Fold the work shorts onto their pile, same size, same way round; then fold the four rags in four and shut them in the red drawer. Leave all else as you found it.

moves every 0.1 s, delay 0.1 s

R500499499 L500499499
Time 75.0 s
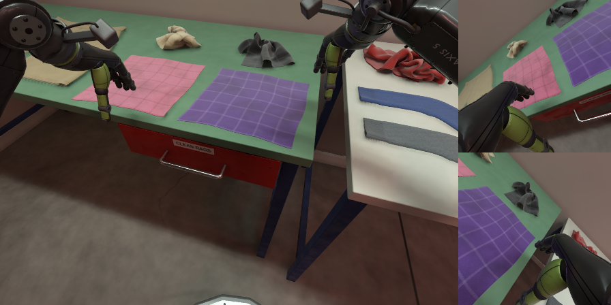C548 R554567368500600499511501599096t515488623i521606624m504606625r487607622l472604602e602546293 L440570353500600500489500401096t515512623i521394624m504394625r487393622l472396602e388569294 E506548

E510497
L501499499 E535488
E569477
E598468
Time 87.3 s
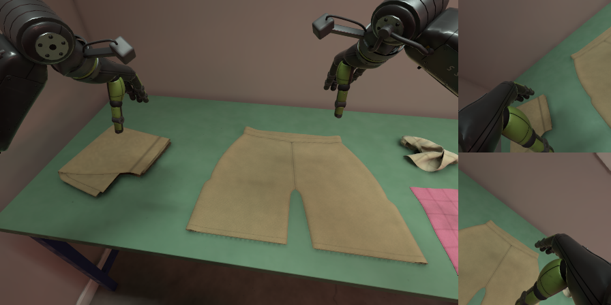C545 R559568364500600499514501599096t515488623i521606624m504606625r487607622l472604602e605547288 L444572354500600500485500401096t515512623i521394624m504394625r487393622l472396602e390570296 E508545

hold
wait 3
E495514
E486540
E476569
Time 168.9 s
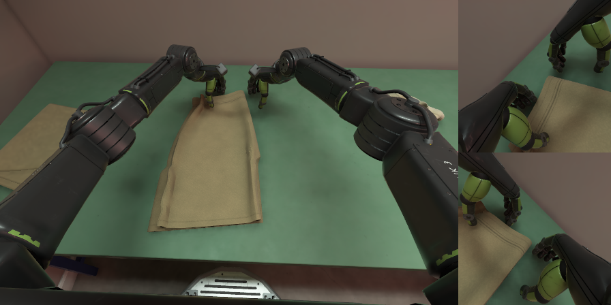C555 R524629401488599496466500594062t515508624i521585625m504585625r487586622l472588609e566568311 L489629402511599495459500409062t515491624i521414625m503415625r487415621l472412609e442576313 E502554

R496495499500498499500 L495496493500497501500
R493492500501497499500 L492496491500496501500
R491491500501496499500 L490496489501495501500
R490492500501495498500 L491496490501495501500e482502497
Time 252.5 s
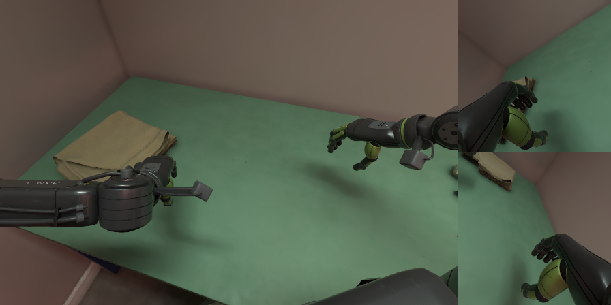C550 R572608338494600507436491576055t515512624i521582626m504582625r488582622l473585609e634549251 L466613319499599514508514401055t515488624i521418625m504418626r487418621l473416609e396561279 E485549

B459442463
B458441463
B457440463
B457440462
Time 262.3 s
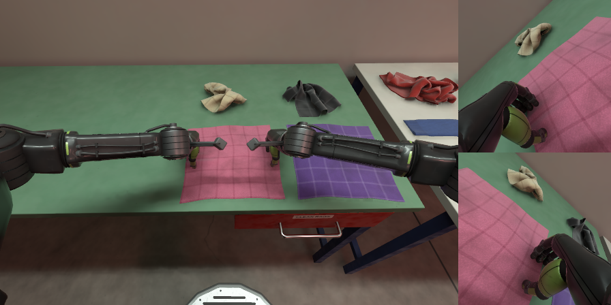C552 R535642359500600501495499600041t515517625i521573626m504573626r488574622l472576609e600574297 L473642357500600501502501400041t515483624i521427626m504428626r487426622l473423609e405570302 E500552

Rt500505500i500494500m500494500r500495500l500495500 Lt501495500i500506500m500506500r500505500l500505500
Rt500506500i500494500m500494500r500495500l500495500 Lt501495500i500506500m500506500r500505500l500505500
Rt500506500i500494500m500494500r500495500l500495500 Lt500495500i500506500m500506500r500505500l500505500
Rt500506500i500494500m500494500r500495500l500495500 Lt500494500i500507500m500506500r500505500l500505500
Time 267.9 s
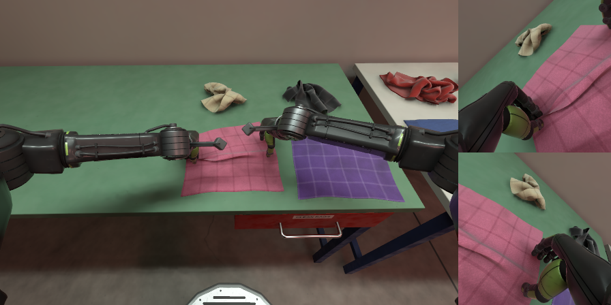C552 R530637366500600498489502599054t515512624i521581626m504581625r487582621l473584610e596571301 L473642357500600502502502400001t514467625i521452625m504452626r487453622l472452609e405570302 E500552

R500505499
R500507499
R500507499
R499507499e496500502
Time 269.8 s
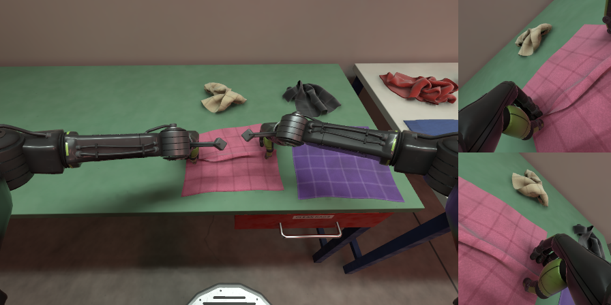C552 R531643366500600499489501599035t515521624i521571626m504572625r487571621l473575609e595573301 L473642357500600502502502400001t514467625i521452625m504452626r487453622l472452609e405570302 E500552

Rt500505500i500494500m500496500r500495500l500495500
Rt500505500i500494500m500496500r500495500l500495500
Rt500505500i500494500m500496501r500495500l500495500
Rt500505500i500494500m500496501r500495500l500495500
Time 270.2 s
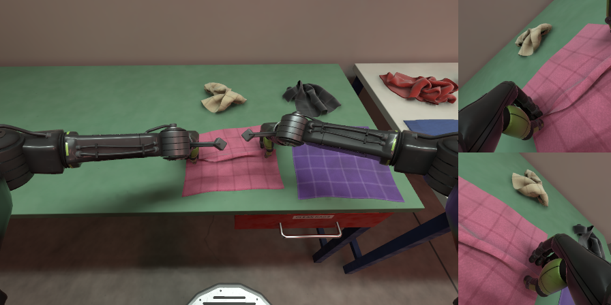C552 R531643366500600498490502599023t515526625i521563626m504566625r487564621l473567609e595573301 L473642357500600502502502400001t514467625i521452625m504452626r487453622l472452609e405570302 E500552

Rt500505500i500494500m500495500r500495500l500495500
Rt500505500i500493500m500495500r500495500l500495500
Rt500506500i500493500m500495500r500495500l500495500
Rt500506500i500492499m500495500r500495500l500495500
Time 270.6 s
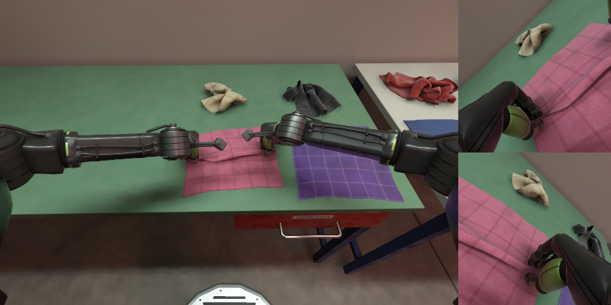C552 R530642366500600499490501599012t515531625i521557627m504560625r487558622l473561609e595573301 L473642357500600502502502400001t514467625i521452625m504452626r487453622l472452609e405570302 E500552

Rt500506500i500492498m500495500r500495500l500495500
Rt500506500i500492498m500495500r500495500l500495500
R500501499t500507500m500495500r500495500l500495500
Rt500502499m500494500r500495500l500495500
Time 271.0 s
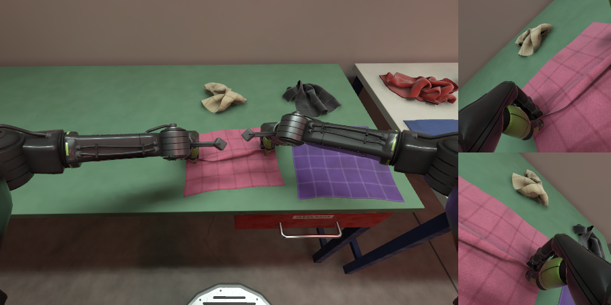C552 R530642366500600498489502599003t515535625i522551626m504555626r487553622l472556609e595573301 L473642357500600502502502400001t514467625i521452625m504452626r487453622l472452609e405570302 E500552

Rm500494500r500496500l500495500
Rt500506498i499496499m500498499
Rt500512497i499495498
Rt501517496i498494497m500499498
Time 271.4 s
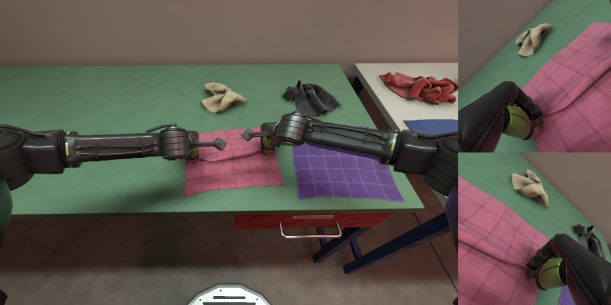C552 R530642366500600498489502599000t515534625i522549625m504549626r487548622l472550609e595573301 L473642357500600502502502400001t514467625i521452625m504452626r487453622l472452609e405570302 E500552

Rt501516496
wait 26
Rt502519494i500491497m500496498
Rt502521493i500490496
Ri499490496
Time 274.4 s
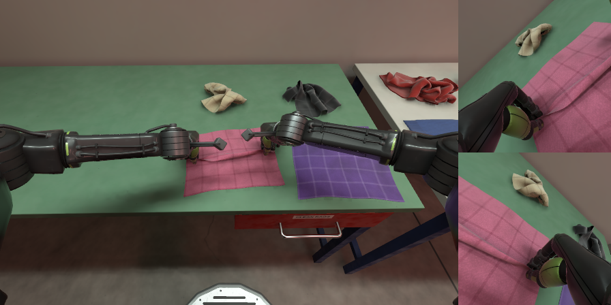C552 R530642366500600498489502599000t515536626i521550625m504551625r487547622l472549609e595573301 L473642357500600502502502400001t514467625i521452625m504452626r487453622l472452609e405570302 E500552

hold
hold
hold
R501496499 L499496500
R502490500 L499490502
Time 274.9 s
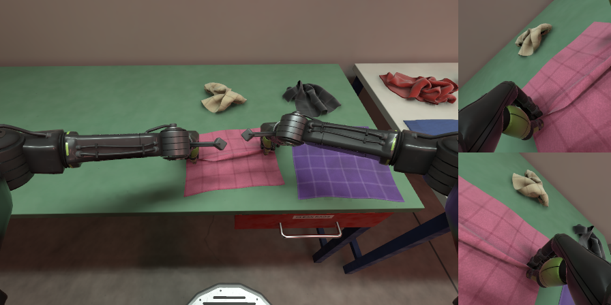C552 R530642366500600498489502599000t514537625i521551626m504551625r487547622l472549609e595573301 L473642357500600502502502400001t514467625i521452625m504452626r487453622l472452609e405570302 E500552

R502481501 L499483504
R501476500 L499477506
R501475500 L499475507
R501476501500501500500 L500476508
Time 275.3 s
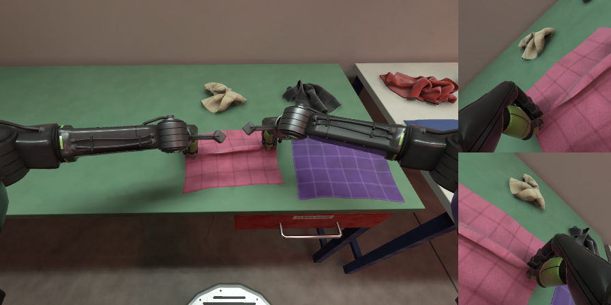C552 R531636366500600498490502599000t514538625i521551626m504551625r487547622l472549609e596570301 L472636359500600502502502400001t514467625i521452625m504451626r487453622l472452609e404567302 E500552

R501476503 L500477510e502486504
R501477505500502500500 L499478511e502485504
R501478507501502500500 L499478512
R501479508501502499500 L499478512
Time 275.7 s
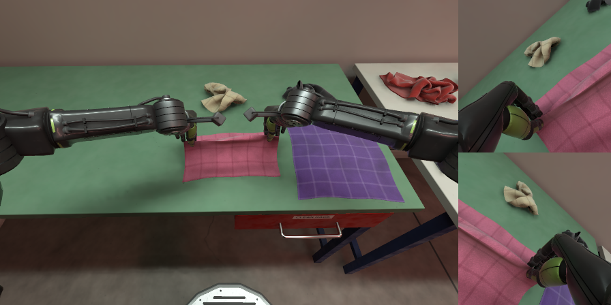C552 R531625368500600499492501600000t514538625i521551626m504551625r487547622l472549609e597564302 L472625364500600502502502400001t514467625i521452625m504451626r487453622l472452609e405560304 E500552

R501479508 L499478513
R501479509501502500500 L499479513
R501479510502502500500e496489504 L498479513501500500500
R501479510503502500500e496489504 L498480513502500500500
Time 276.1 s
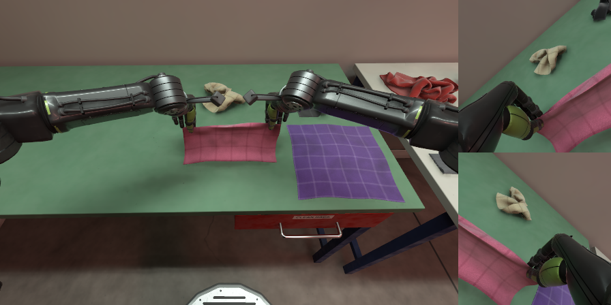C552 R531617372500600500494500600000t514538625i521551626m504551625r487547622l472549609e596562303 L472617369500600502502502400001t515467625i521452625m504451626r487453622l472452609e406557305 E500552

R501480511504502500500e498492502 L499480513504500500500
R501482511505502500500e496496503 L499481513504500500500
R501485510505502500500e497497502 L499484511504500500500
R501489507e497496502 L499489508503500500500
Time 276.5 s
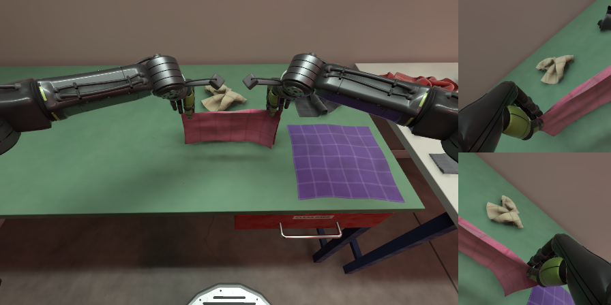C552 R532608378500600506497494600000t515539625i521552626m504551625r487547622l472549609e594557304 L471608377500600506502506400000t515467625i521451625m504451626r487453622l472452609e407553306 E500552

R500493503502501500500 L498494504
hold
R501500499500500500500
hold
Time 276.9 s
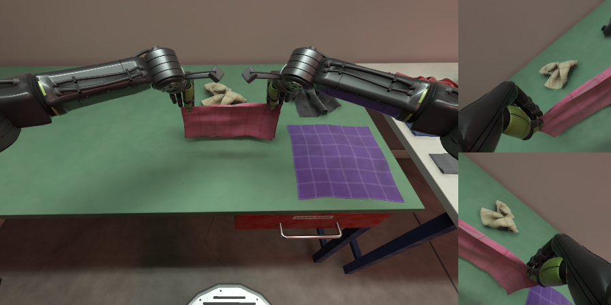C552 R531606380500600509498491600000t515539625i521552626m504551625r487547622l472549609e594557305 L471606379500600508502508400000t515467625i521451625m504451626r487453622l472452609e407553306 E500552

hold
hold
hold
hold
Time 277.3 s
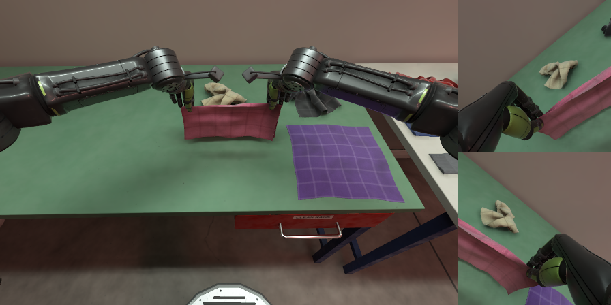C552 R532606380500600509498491600000t515539625i521552626m504551625r487547622l472549609e594557305 L471606379500600509502509400000t515467625i521451625m504451626r487453622l472452609e407553306 E500552

hold
hold
hold
hold
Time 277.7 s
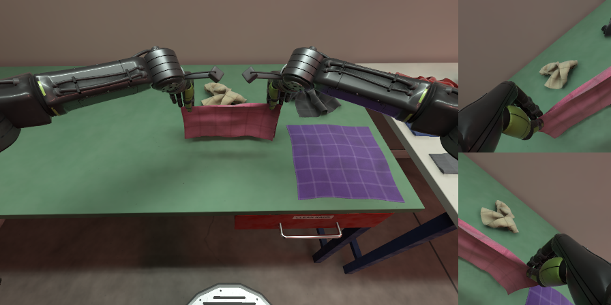C552 R532606380500600509498491600000t515539625i521552626m504551625r487547622l472549609e594557305 L471607378500600509502509400000t515467625i521451625m504451626r487453622l472452609e407553306 E500552

hold
hold
hold
hold
hold
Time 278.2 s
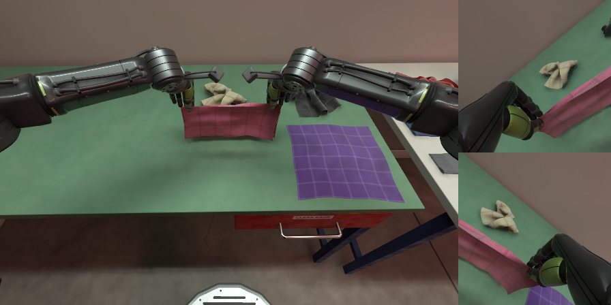C552 R532606380500600509498491600000t515539625i521552626m504551625r487547622l472549609e594557305 L471607378500600509502509400000t515467625i521451625m504451626r487453622l472452609e407553306 E500552

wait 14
R501501494 L499502494
R501504489501500500500 L499504490501500500500
R501508484 L499508485
R500510481501500500500 L500510481502500501500
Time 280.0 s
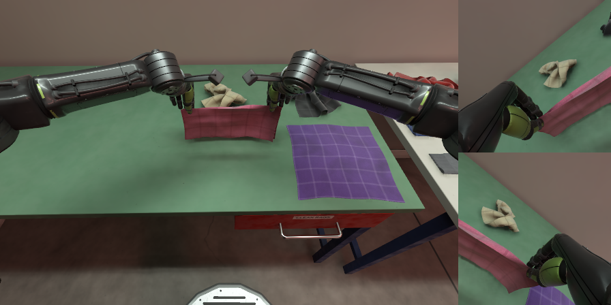C552 R532608377500600509498491600000t515539625i521552626m504551625r487547622l472549609e596558303 L471608376501600509502509400000t515467625i521451625m504451626r487453622l472452609e406554305 E500552

R501511479502500500500 L500512479
R501511479502500500500 L499512479502500500500
R501511479502500500500 L500511479e494504496
R501511479 L500511479502500500500
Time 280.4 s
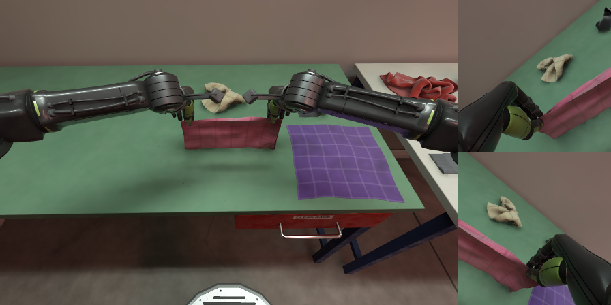C552 R532613369500599512498488599000t515539625i521552626m504551625r487547622l472549609e600562300 L471613368500599512502512401000t515467625i521451625m504451626r487453622l472452609e402557303 E500552

R501511480502500500500e507505494 L500511479
R501512480502500500500 L500512479502500500500
R500512479502500500500 L499512480502500500500
R501512479502500500500 L499512480502500500500
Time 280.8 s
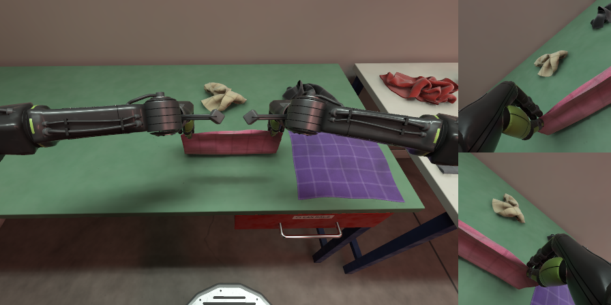C552 R532618360500599515498485599000t515539625i521552626m504551625r487547622l472549609e603565297 L472618359500599515502515401000t515467625i521451625m504451626r487453622l472452609e400560301 E500552

R501512480502500500500 L500512480502500501500
R501512480502500500500 L500513480502500501500
R501513480 L500513481502500500500
R500513481502500500500e503507495 L500513481502500500500e498508497
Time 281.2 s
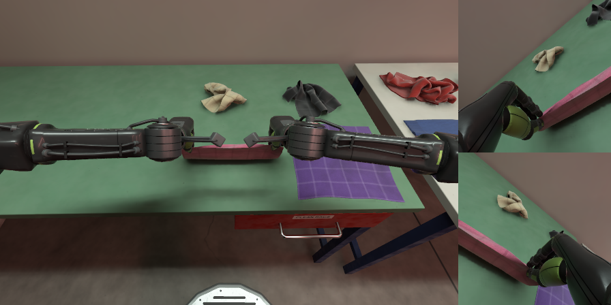C552 R532624352499598518498482598000t515539625i521552626m504551625r487547622l472549609e605569294 L472624351500598518502518402000t515467625i521451625m504451626r487453622l472452609e398565299 E500552

R500513481 L500513481502500500500
R501513481502500500500 L500513481502500500500
R501514481502500500500 L500514481502500500500
R501513481502500500500 L500514481502500501500
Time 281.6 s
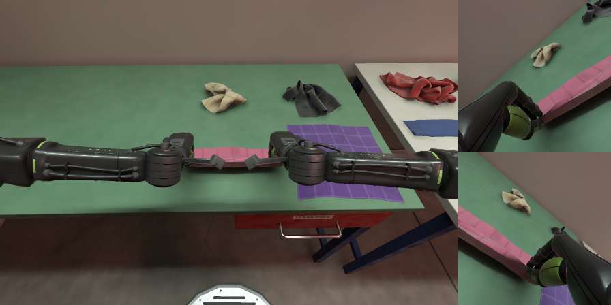C552 R532629345499598521498479598000t515539625i521552626m504551625r487547622l472549609e606572293 L472629344500598521502521402000t515467625i521451625m504451626r487453622l472452609e398568298 E500552

R500513481502500500500 L500513481502500501500
R500513481502500499500 L500513481502500500500
R500513481502500500500e500509496 L500514481502500500500e501510497
R500512481502500500500 L499513481e502509498
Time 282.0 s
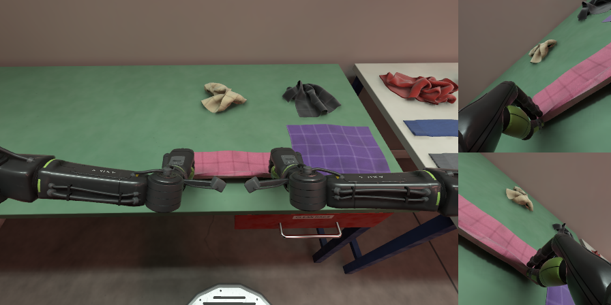C552 R532635337500597523498477597000t515539625i521552626m504551625r487547622l472549609e607577290 L472635336500597524502524403000t515467625i521451625m504451626r487453622l472452609e398574296 E500552

R501510484 L500510484501500500500
R501507489 L500507489501500500500
R501503495 L500503494
R500501498
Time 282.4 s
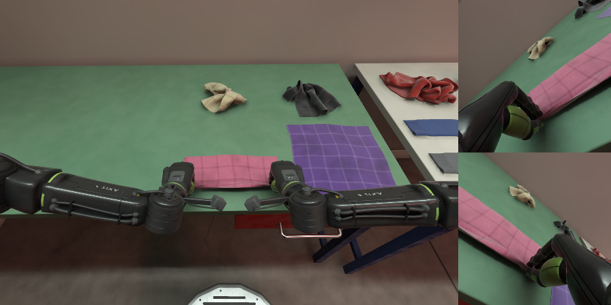C552 R533640331500597525498475597000t515539625i521552626m504551625r487547622l472549609e607580288 L472640330500597526502526403000t515467625i521451625m504451626r487453622l472452609e399578295 E500552

R500499499501500500500 L499499499
R500499499
hold
hold
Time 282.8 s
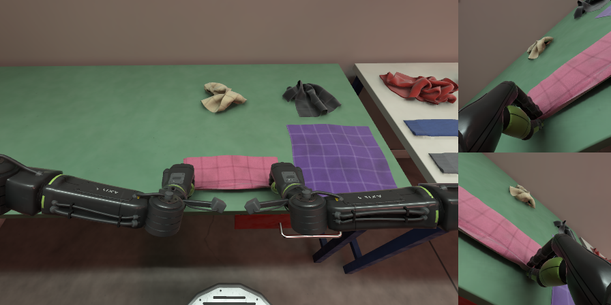C552 R533640331500597526498474597000t515539625i521552626m504551625r487547622l472549609e607581288 L472640329500597525502525403000t515467625i521451625m504451626r487453622l472452609e399578295 E500552

hold
R500499498498500500500 L499499499499500500500t501483495
R500499497496500500500t501511496i500495498m500502500r499506501l499505501 L499499497497500500500t501489497i500503499m500499499r500494501l498494501
R501499496494500500500t500492499i501514502m500511500r499517502l497518502 L500499496494500500500t500505500i501483503m500487501r499483502l497484502
R501499495493500500500t500477500i500525500m500530501r499530501l500531501 L500499495493500500500t500519500i500473501m500473500r499471501l499470501
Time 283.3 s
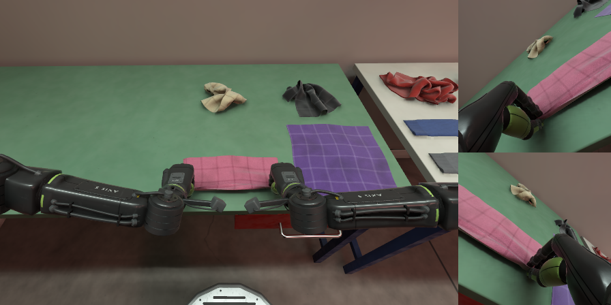C552 R533640330500598522498478598000t515539625i522553626m504552625r487550622l472552610e607580288 L472640329500598522502522403001t516466625i521450625m504450626r487450622l471449610e398577295 E500552

R500499494493500500500t500473500i499525499m501524500r501527499 L500500493492500500500t499523500i500472500m500472501r499471500l502472499
R499499493492500500500t500479500i499516499 L501499492492500500500i500481498m500483499r501482498l503481498
R499499492492500500500i499509499m500507499r501508498l502507498 L500499492492500500500t500508500i500489498m500491499r502491498l502491498
R499499491492500500500m500504500 L500499492492500499500t500502500m500496498e499492502
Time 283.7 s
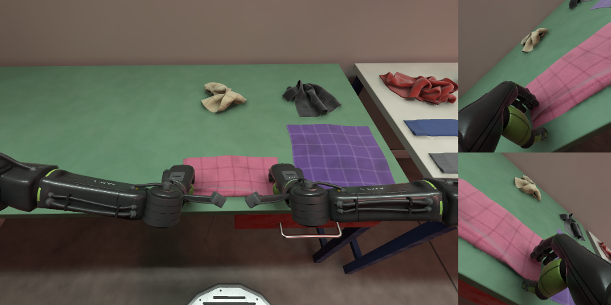C552 R533640327500599510498490599049t515514625i521578626m504578625r487579622l472581611e608578289 L472640325500599511502511401050t515487624i521422626m504422626r487420622l472418610e398576295 E500552

R500499490492500500500i500503499r500502500 L500499491492500499500m500497499
R500499490492500500500 L501499489492500500500
R500499489492500500500 L501500488492500500500
R500499489492499500500 L501499488492500500500
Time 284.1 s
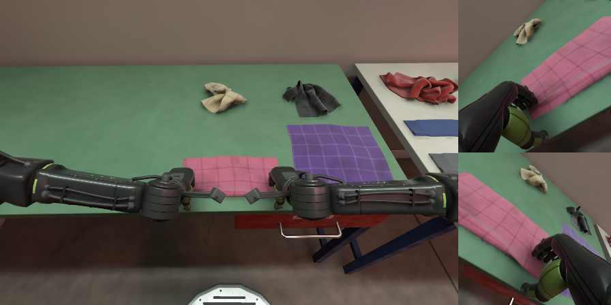C552 R533641322500600498499502600054t515512624i521581625m504581625r487582622l473584609e608577289 L472641321500600498502498400054t515488625i521418625m504419625r488418621l472416609e397574296 E500552

R500499490494499499500 L500499490494500500500
R500499492496500499500 L500499493496500500500
L500500496
R500500498499500500500 L500499498
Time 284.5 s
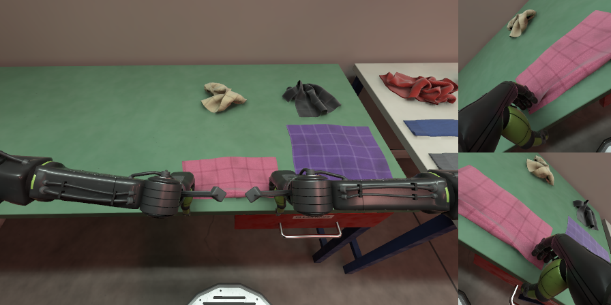C552 R533640319501600490498510600054t515512624i521581625m504581625r487582622l473584609e608576289 L472641317500600490502490400054t515488625i521418625m504419625r488418621l472416609e397574296 E500552

Re500497502
R500499499
hold
hold
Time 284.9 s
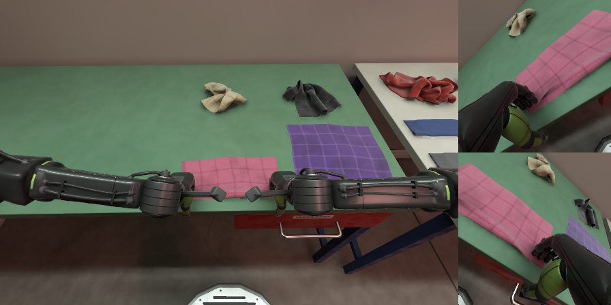C552 R533640318501599489498511599054t515512624i521581625m504581625r487582622l473584609e608575290 L472640317500599490502490401054t515488625i521418625m504419625r488418621l472416609e397574296 E500552

hold
R500491500501500500500 L498491500
R500482501502500500500 L497482501501500500500
R501476504503500500500 L495476504502500500500
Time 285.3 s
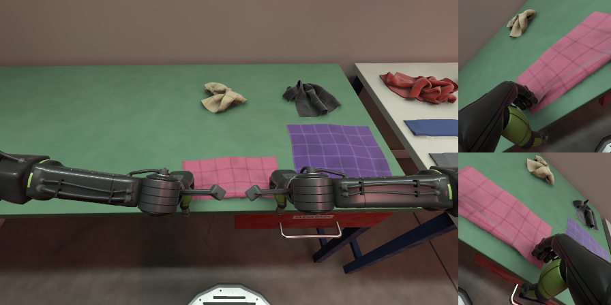C552 R533637319500600491498509600054t515512624i521581625m504581625r487582622l473584609e608574290 L472637318500600491502491400054t515488625i521418625m504419625r488418621l472416609e396572296 E500552

R501474507503500500500 L493474507503500500500e492483499
R501476512 L492476511503500500500e492483498
R502481515502500500500 L492481515502500500500e492486497
R502484520 L491484520502500500500e491488496
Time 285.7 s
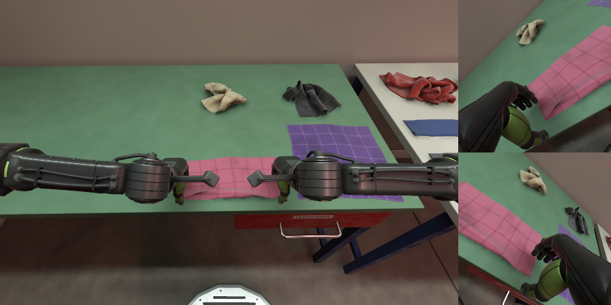C552 R533627324500600495498505600054t515512624i521581625m504581625r487582622l473584609e609569291 L469628323500600495502495400054t515488625i521418625m504419625r488418621l472416609e393565295 E500552

R503485524502500500500 L489485524502500500500e491489495
R503486528502500500500 L488486528502500500500e493488496
R503488532502500500500 L488488532502500500500
R504491536502500500500 L488490536502500500500
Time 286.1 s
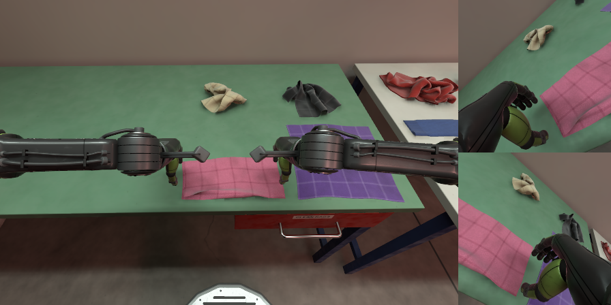C552 R535622337500600497498503600054t515512624i521581625m504581625r487582622l473584609e609565293 L464622335500600497502497400054t515488625i521418625m504419625r488418621l472416609e390561293 E500552

R504493539503500500500e495493507 L487492538502500500500
R503495533 L489495533502500500500
R503496524 L492497524
R501498513 L496498512
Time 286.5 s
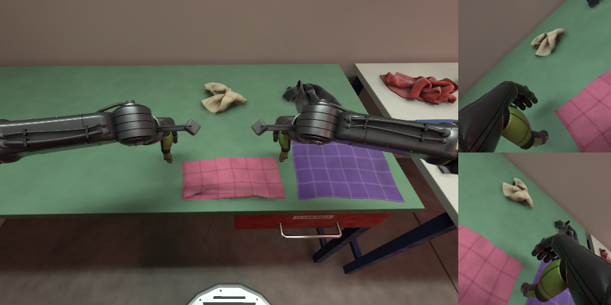C552 R536620350500600499498501600054t515512624i521581625m504581625r487582622l473584609e607563295 L459620349500600499502499400054t515488625i521418625m504419625r488418621l472416609e390559293 E500552

hold
hold
R501499498501500500500 L500499498501500500500
hold
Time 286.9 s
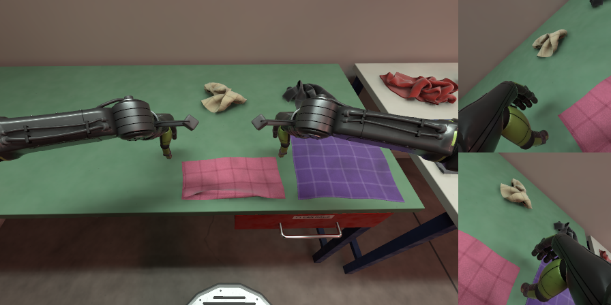C552 R536620353500600499498501600054t515512624i521581625m504581625r487582622l473584609e606563296 L459620351500600500502500400054t515488625i521418625m504419625r488418621l472416609e390559293 E500552

hold
B500499500
B500495500
B500487500
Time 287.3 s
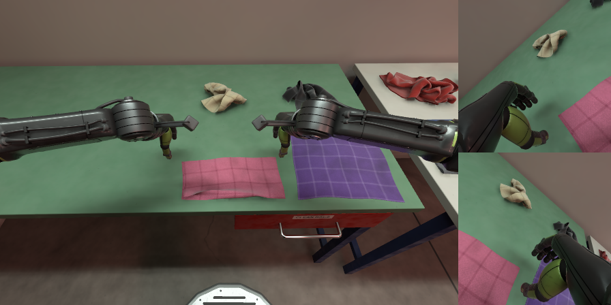C552 R536620353500600500498500600054t515512624i521581625m504581625r487582622l473584609e606563295 L459620351500600500502500400054t515488625i521418625m504419625r488418621l472416609e390559293 E500552

B500477500
B500468500
B501460500
B501453500
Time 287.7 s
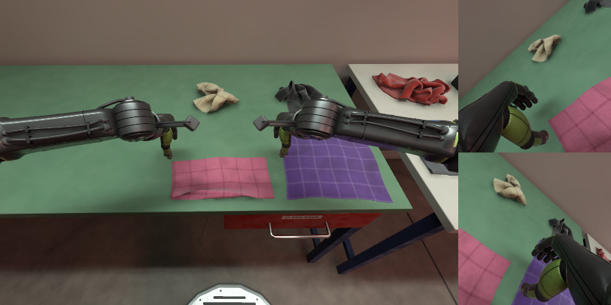C552 R537620353500600500498500600054t515512624i521581625m504581625r487582622l473584609e608563295 L460620351500600500502500400054t515488625i521418625m504419625r488418621l472416609e391559294 E500552

B501447500
B501442500
B501439500
B501437500
